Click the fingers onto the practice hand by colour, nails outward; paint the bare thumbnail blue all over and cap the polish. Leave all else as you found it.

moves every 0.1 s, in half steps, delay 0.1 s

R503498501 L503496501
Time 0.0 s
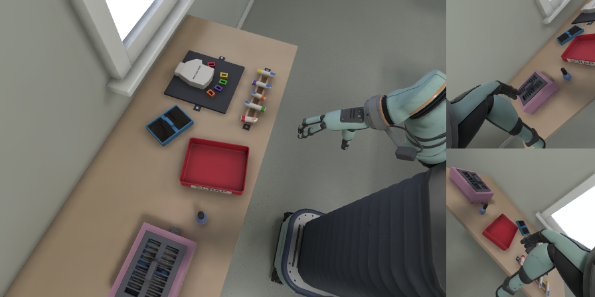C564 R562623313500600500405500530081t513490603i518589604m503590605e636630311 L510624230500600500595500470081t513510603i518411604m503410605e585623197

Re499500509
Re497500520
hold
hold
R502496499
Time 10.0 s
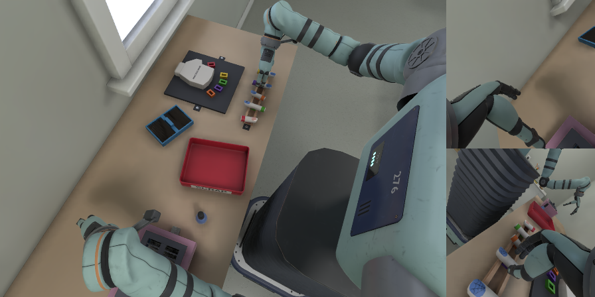C564 R542672397500600499466499406023t512522605i518557605m504557605e609632382 L445644265500600500589500455081t513510603i518411604m503410605e514646223

R501508497
R501502497
hold
hold
hold
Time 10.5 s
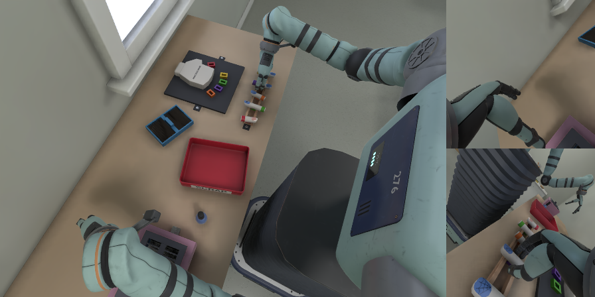C564 R542674397500600500466500406023t512522605i518557605m504557605e609633382 L446644265500600500589500455081t513510603i518411604m503410605e514646223

Rt500506500i500495500m500495500
hold
Rt500506500i500495500m500495500
Rt500505500i500494500m500495500
Rt500501500i500499500m500499500
Rt501507498i500495499m500498499
Rt501514495i499492497m500497498
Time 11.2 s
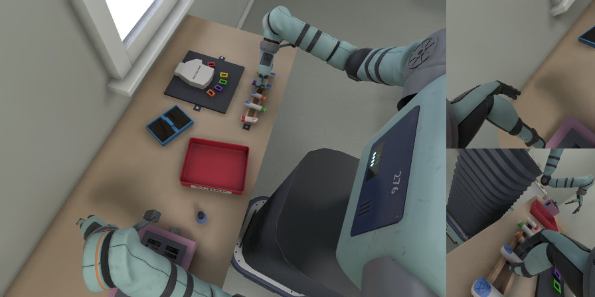C564 R542674397500600500466500406014t512526605i518552606m503552606e609633382 L446644265500600500589500455081t513510603i518411604m503410605e514646223

Rt502518494i499490496m500495498
Rt502516494m500495498
Rt502517494i500488496m500493498
hold
hold
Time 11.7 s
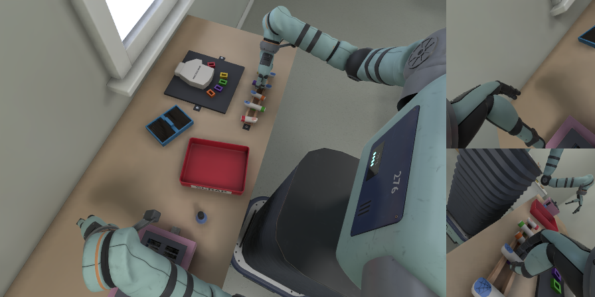C564 R542674397500600500466500406011t513528604i518552605m503552605e609633382 L446644265500600500589500455081t513510603i518411604m503410605e514646223

R501492497
R499486498
R493478498
R484470497498502501500
R466470495496504501500
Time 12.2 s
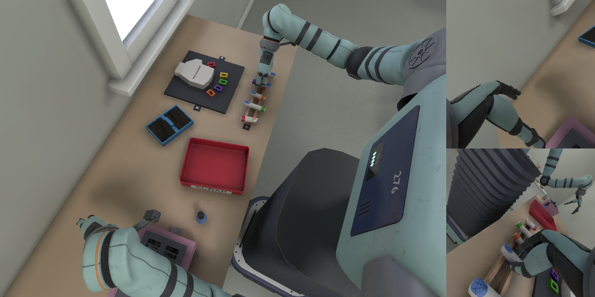C564 R541671397500600500465500406011t513528604i518552606m503552606e608631384 L446644265500600500589500455081t513510603i518411604m503410605e514646223

R447474493496506501500
R426478490496510501500
R416482489495512504500e426502494
R413484488495510504500e422502489
R413484488495510504500e422494489
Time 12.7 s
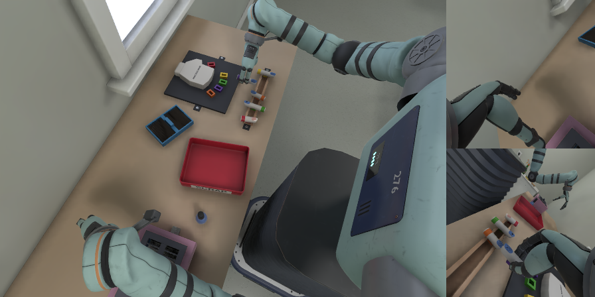C564 R523666395498600495458495409011t513528604i518552606m503552606e591630384 L445644265500600500589500455081t513510603i518411604m503410605e514646223

R419484488497510503500
R431486490497510503500
R451490492
R472492493499504503500
R489494498
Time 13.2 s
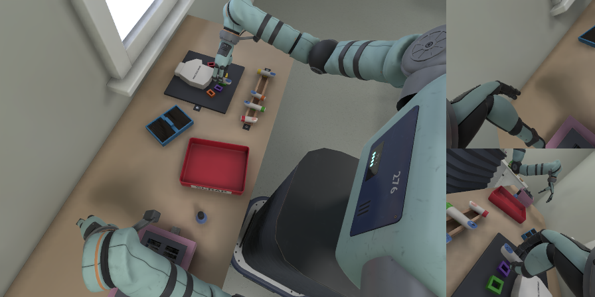C564 R504663392496600492452491413011t513528604i518552606m503552606e577627382 L445644265500600500589500455081t513510603i518411604m503410605e514646223

hold
hold
hold
R501496497
R501498497501500502500
R502508499499500503500
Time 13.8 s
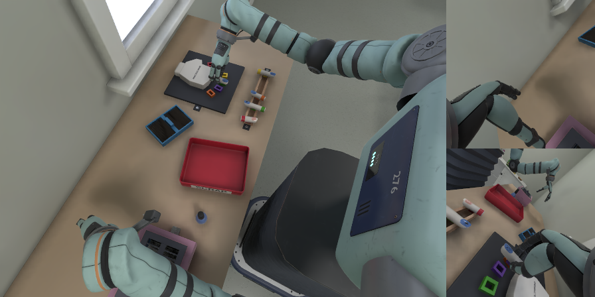C564 R503663392495600492451490413011t513528604i518552606m503552606e577627382 L445644265500600500589500455081t513510603i518411604m503410605e514646223

R504518499495502504500
R504526501496502506500
R504528501496500506500
R502524499
R501520497t501516494m501493496
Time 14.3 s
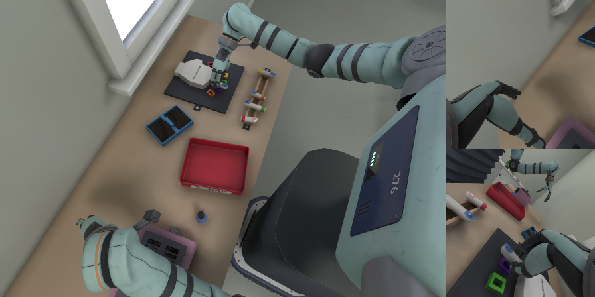C564 R503671392491599487451484414011t513528604i518552606m503552606e576629380 L446644265500600500589500455081t513510603i518411604m503410605e514646223

R501514497
R502510499
hold
hold
hold
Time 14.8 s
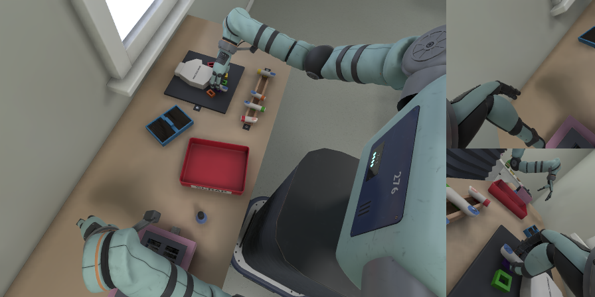C564 R503673392491599488451485414011t512527604i518551605m504551605e576629379 L446644264500600500589500455081t513510603i518411604m503410605e514646223

R501502497t502521492i499487494m500493497
R501506497t504532484i498479490m500489495
R502512499t506537479i498476487m500487494
R502520499t506537479
R503526497
R501528497t506537479
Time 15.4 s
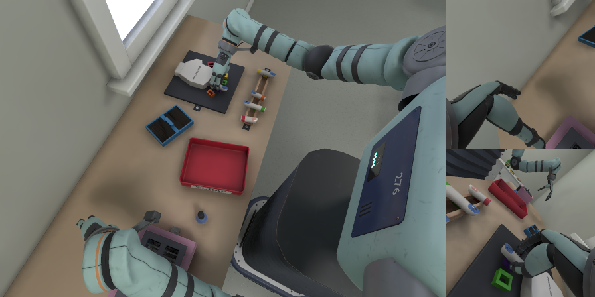C564 R503674393490599488451484414010t512528604i518550605m503551604e575629379 L446644264500600500589500455081t513510603i518411604m503410605e514646223

R501528497
R501526497
R501516497
R501504497
R501496497
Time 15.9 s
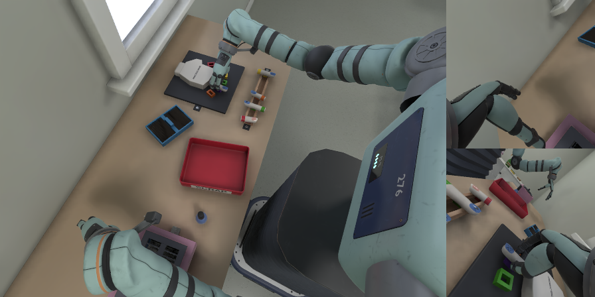C564 R503674393490599488451485414010t512529604i518551605m503552604e575629379 L446644264500600500589500455081t513510603i518411604m503410605e514646223

R501490497
hold
R501492497
hold
hold
R501496497
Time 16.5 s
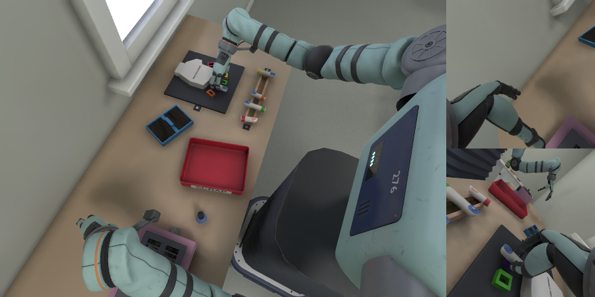C564 R503673393491599487451485414010t512528604i518550605m503551605e576629379 L446644265500600500589500455081t513510603i518411604m503410605e514646223

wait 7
Rt505536480i498477489m501488495
Rt502519493i499489496m500494498
Rt500499500i500501500m499500500
Rm500501500
Rt500499500i500502500m500502500
Rt500499500i500502500m500502500
Rt500498500i500503500m500503500
Rt501494499i500505500m500505500
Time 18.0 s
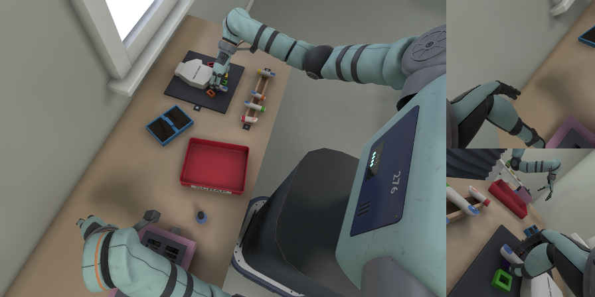C564 R503673393491599488451485414017t512525605i518554605m503554605e576629379 L445644265500600500589500455081t513510603i518411604m503410605e514646223

Rt501495500i500503500m500503500
Rt501497500
hold
Rt500501500i499501500
R501494497
hold
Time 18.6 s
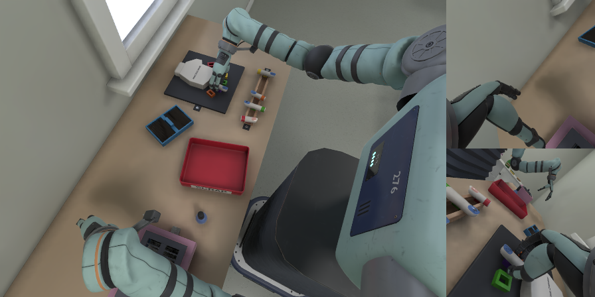C564 R503673392491599488451485414024t513521604i518557605m503557605e576629379 L445644265500600500589500455081t513510603i518411604m503410605e514646223

R502494499
hold
hold
R501494497
R501488497
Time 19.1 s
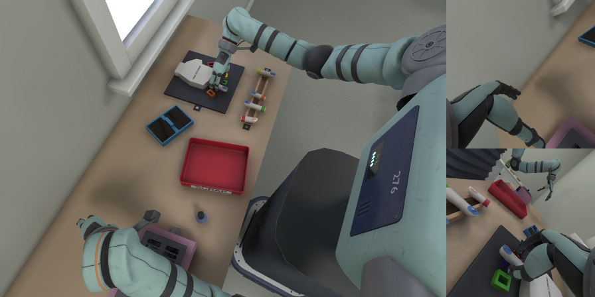C564 R503672392491599488451485414024t513521604i517558605m503557605e576629379 L445644265500600500589500455081t513510603i518411604m503410605e514646223

R505480496
R510470492
R522468484502498499500
R537472472505494496500
R553478463507492495500
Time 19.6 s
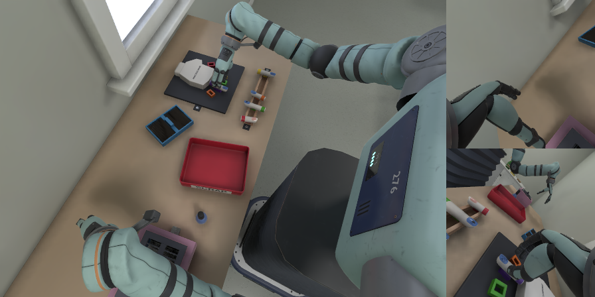C564 R508666389492599490452487413024t513521604i517558605m503557605e583631381 L445644265500600500589500455081t513510603i518411604m503410605e514646223

R564484454507490495500
R571488448507490495500
R574490445506490494500e568514495
R569490450506490494500e561510493
R561492455507492495500
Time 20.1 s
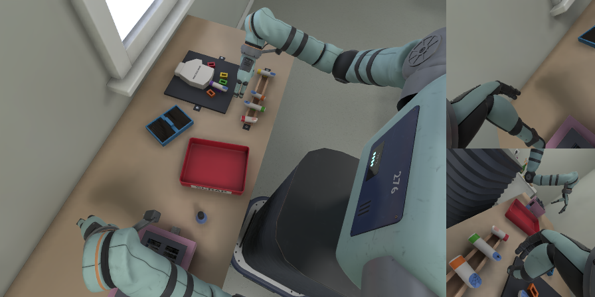C564 R525663377497600497459496409024t513521604i517558605m503557605e599634380 L446644265500600500589500455081t513510603i518411604m503410605e514646223

R547494465505492496500
R532494476
R517496488501498497500
R507498495
hold
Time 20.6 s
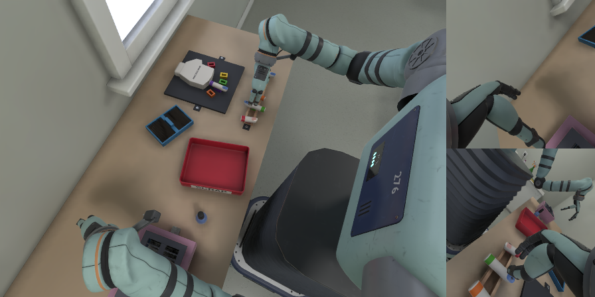C564 R534662371500600501463501407024t513521604i517558605m503557605e609634380 L445644265500600500589500455081t513510603i518411604m503410605e514646223

hold
R503506501
R504518505497498499500
R503530508
R502536506
R501534502e494520477
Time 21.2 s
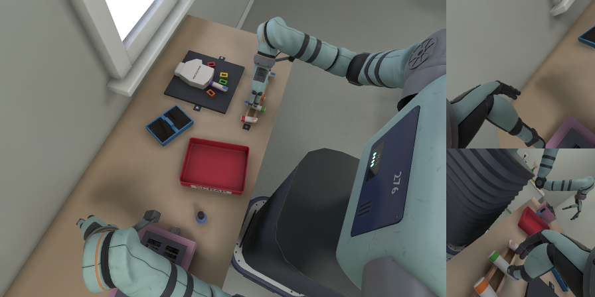C564 R534668372500600499464499407024t513521604i517558605m503557605e609636378 L446644265500600500589500455081t513510603i518411604m503410605e514646223

R500528500
R502518499
R503510497
hold
hold
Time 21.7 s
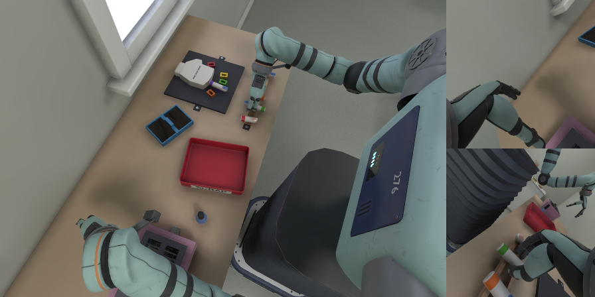C564 R535674372500600499464499407024t513521604i517558605m503557605e608639374 L446644265500600500589500455081t513510603i518411604m503410605e514646223

hold
Rt500505500i500496500m500495500
hold
Rt500505500i500496500
Rt500504500i500495500m500495500
Rt500499500m501500500
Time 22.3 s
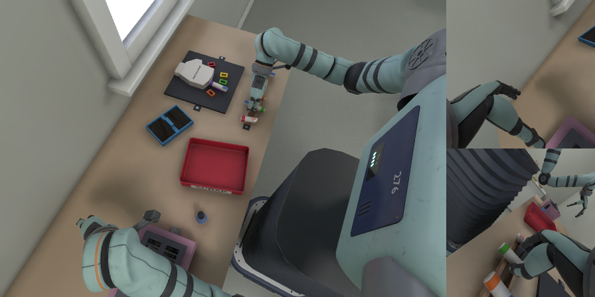C564 R535674372500600499464500407015t513525605i517553605m503553605e608639374 L445644265500600500589500455081t513510603i518411604m503410605e514646223

Rt500499500
R500498500t500507498i500497499m501498499
Rt501515496i500495498m500495498
Rt502519494i500492497m500494498
Ri500491497
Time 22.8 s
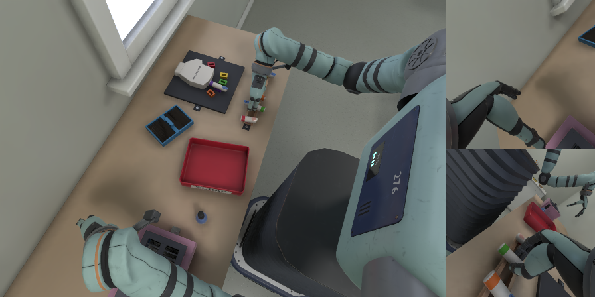C564 R534674373500600499464500407012t513527604i518552605m504552605e608639374 L446644265500600500589500455081t513510603i518411604m503410605e514646223

Ri500490497m500494498
hold
Rt501515495
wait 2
R502492499
R502484499
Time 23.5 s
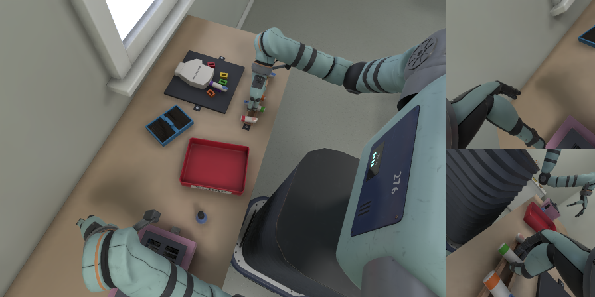C564 R534674373500600499464500407012t513527604i518551605m503552605e608639375 L445644265500600500589500455081t513510603i518411604m503410605e514646223

R500474500500504500500
R498466501500510500500
R493468505500524500500
R489474510502540499500e510506492
R486482515502554499500e510514482
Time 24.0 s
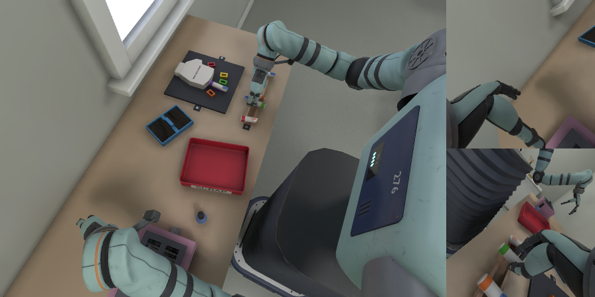C564 R533667374501600500451500413012t513527604i518551605m503552605e610638376 L445644265500600500589500455081t513510603i518411604m503410605e514646223

R483486517502562499500e510518475
R481490517502566499500e509520471
R481490519502568499500e505520471
R481490519502568499500e501518472
R481492517502566499500e495518472
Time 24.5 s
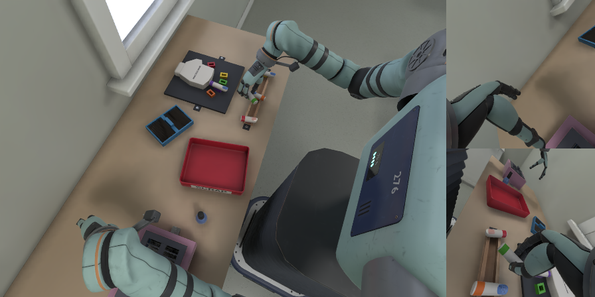C564 R528665379502600500410502456012t513527604i518551605m503552605e612643369 L446644265500600500589500455081t513510603i518411604m503410605e514646223

R481494517502566499500e488520470
R481494517501566497500e481520469
R481494519499566498500e474518469
R481494519500568500500e469518466
R481496517501568497500e460518465
